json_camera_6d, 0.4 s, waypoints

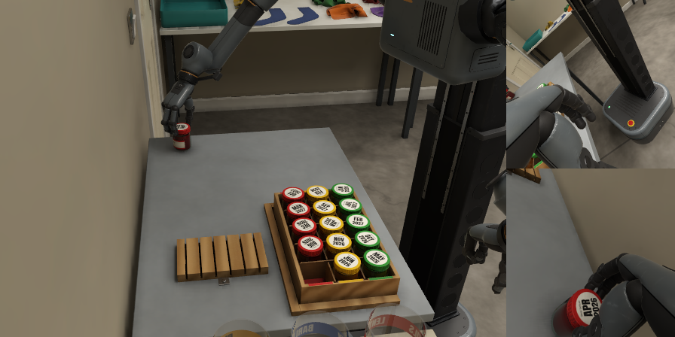R -223 -129 1554, 0 85 52, -61 41 -68, 47, tips 16 15 124, 26 79 124, 6 78 125, -13 40 62. L 440 193 945, -1 85 53, 13 53 -84, 60, tips 16 -8 124, 27 -85 125, 6 -85 125, -13 -40 67. Camera 793, 0 -85 -53
{"right": {"position": [-0.223, -0.129, 1.554], "rotation": [0.793, 0.320, -0.519, -0.609, 0.414, -0.676], "gripper": 0.047, "thumb": [0.016, 0.015, 0.124], "index": [0.026, 0.079, 0.124], "middle": [0.006, 0.078, 0.125], "ring": [-0.013, 0.040, 0.062]}, "left": {"position": [0.440, 0.193, 0.945], "rotation": [0.991, -0.064, 0.113, 0.130, 0.527, -0.840], "gripper": 0.060, "thumb": [0.016, -0.008, 0.124], "index": [0.027, -0.085, 0.125], "middle": [0.006, -0.085, 0.125], "ring": [-0.013, -0.040, 0.067]}}

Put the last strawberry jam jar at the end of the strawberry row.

{"right": {"position": [-0.210, -0.164, 1.503], "rotation": [0.793, 0.321, -0.519, -0.610, 0.413, -0.676], "gripper": 0.032, "thumb": [0.018, 0.034, 0.121], "index": [0.025, 0.067, 0.123], "middle": [0.006, 0.067, 0.122], "ring": [-0.013, 0.040, 0.058]}, "left": {"position": [0.441, 0.193, 0.945], "rotation": [0.991, -0.064, 0.113, 0.130, 0.527, -0.840], "gripper": 0.060, "thumb": [0.016, -0.008, 0.124], "index": [0.027, -0.085, 0.125], "middle": [0.006, -0.085, 0.125], "ring": [-0.013, -0.040, 0.067]}}
